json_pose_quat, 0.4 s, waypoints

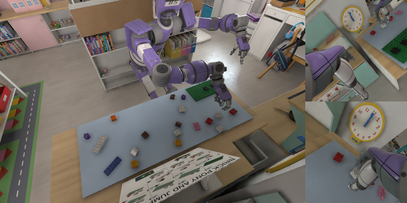R 630 -45 80, 1 0 -100, 97 -23 1, 53, tips 15 13 125, 24 81 125, 6 81 126, -10 40 67. L 500 311 162, 0 0 -100, -90 43 0, 71, tips 15 12 123, 15 -104 124, 6 -44 74, -10 -41 66. Base. Camera 789 -665 753, -51 38 -77, 65 76 -5
{"right": {"position": [0.630, -0.045, 0.080], "rotation": [0.004, 0.784, 0.621, 0.002], "gripper": 0.053, "thumb": [0.015, 0.013, 0.125], "index": [0.024, 0.081, 0.125], "middle": [0.006, 0.081, 0.126], "ring": [-0.010, 0.040, 0.067]}, "left": {"position": [0.500, 0.311, 0.162], "rotation": [0.001, -0.532, 0.847, -0.001], "gripper": 0.071, "thumb": [0.015, 0.012, 0.123], "index": [0.015, -0.104, 0.124], "middle": [0.006, -0.044, 0.074], "ring": [-0.010, -0.041, 0.066]}, "base": [0.000, 0.000, 0.000]}

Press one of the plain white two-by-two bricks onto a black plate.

{"right": {"position": [0.720, -0.148, 0.062], "rotation": [0.004, 0.776, 0.631, 0.000], "gripper": 0.051, "thumb": [0.015, 0.014, 0.125], "index": [0.024, 0.080, 0.125], "middle": [0.007, 0.080, 0.126], "ring": [-0.010, 0.040, 0.066]}, "left": {"index": [0.015, -0.106, 0.124]}}
